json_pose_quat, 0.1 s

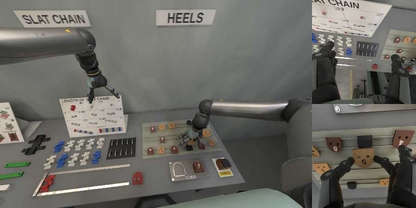R 439 -291 874, 1 1 -100, 1 100 1, 43, tips 0 -31 144, 23 82 143, 0 29 146, -23 84 143. L 640 221 1147, 0 0 -100, 0 -100 0, 126, tips 0 76 145, 23 -74 147, 0 -74 147, -23 -74 147. Base. Camera 138 -12 1542, 71 -10 -69, -14 -99 0
{"right": {"position": [0.439, -0.291, 0.874], "rotation": [0.005, 0.007, 1.000, 0.004], "gripper": 0.043, "thumb": [0.000, -0.031, 0.144], "index": [0.023, 0.082, 0.143], "middle": [0.000, 0.029, 0.146], "ring": [-0.023, 0.084, 0.143]}, "left": {"position": [0.640, 0.221, 1.147], "rotation": [0.000, -1.000, 0.000, 0.001], "gripper": 0.126, "thumb": [0.000, 0.076, 0.145], "index": [0.023, -0.074, 0.147], "middle": [0.000, -0.074, 0.147], "ring": [-0.023, -0.074, 0.147]}, "base": [0.000, 0.000, 0.000]}

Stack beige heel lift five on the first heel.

{"right": {"position": [0.385, -0.293, 0.880], "rotation": [0.001, 0.009, 1.000, 0.005], "gripper": 0.028, "thumb": [0.000, -0.015, 0.140], "index": [0.023, 0.080, 0.144], "middle": [0.000, 0.006, 0.139], "ring": [-0.023, 0.088, 0.140]}, "left": {"rotation": [0.000, -1.000, 0.000, 0.000]}}
